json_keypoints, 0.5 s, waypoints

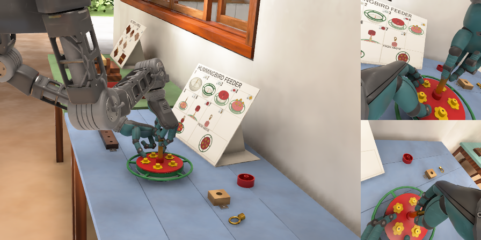R 428 -71 115, -6 28 -96, 25 -93 -28, 8, tips 15 32 124, 24 57 125, 6 55 124, -10 42 56. L 431 -18 56, 3 -78 -63, -99 5 -10, 52, tips 16 -13 124, 24 -80 125, 6 -81 126, -10 -40 66. Base. Camera -281 -1199 640, 54 78 -32, 83 -55 6
{"right": {"points": [434.9, -104.0, 230.5, 424.1, -57.8, 119.4, 431.2, -84.0, 111.4], "thumb": [14.6, 32.4, 124.4], "index": [24.1, 56.8, 125.4], "middle": [5.8, 54.7, 124.2], "ring": [-9.9, 42.2, 56.3]}, "left": {"points": [428.0, 75.1, 131.2, 395.3, -16.4, 52.1, 467.3, -19.8, 59.5], "thumb": [15.8, -13.1, 124.1], "index": [23.8, -80.3, 125.1], "middle": [6.2, -80.6, 125.6], "ring": [-10.1, -40.3, 65.9]}, "base": [0.0, 0.0, 0.000]}

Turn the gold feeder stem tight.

{"right": {"points": [425.8, -103.1, 229.7, 424.9, -60.6, 117.1, 426.0, -79.8, 111.6], "thumb": [16.6, 42.3, 121.4], "index": [22.1, 49.7, 123.4], "middle": [5.8, 51.5, 123.1], "ring": [-9.9, 43.2, 56.3]}, "left": {"points": [423.6, 75.9, 120.3, 396.3, -14.8, 41.1, 453.7, -17.8, 45.8], "thumb": [7.8, -15.9, 124.1], "index": [23.8, -80.7, 125.1], "middle": [2.4, -76.2, 125.2], "ring": [-10.1, -40.8, 65.6]}}
